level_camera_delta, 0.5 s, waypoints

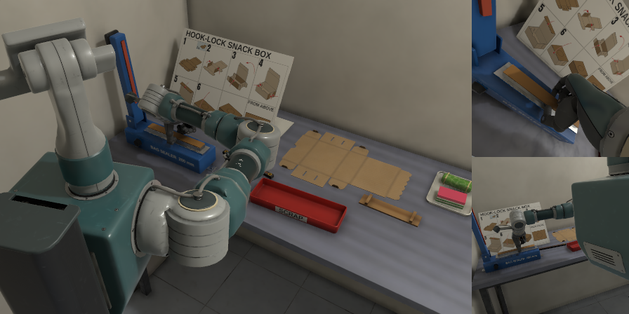R -182 797 1082, 0 100 -2, 46 2 89, 10, tips 19 28 107, 17 65 108, 6 43 66, -9 40 59, -19 35 60. Camera 860, -1 63 78, 100 1 0

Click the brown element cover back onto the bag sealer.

R500498501500501501503t500498500i500501500m500500500r500500499l500500500
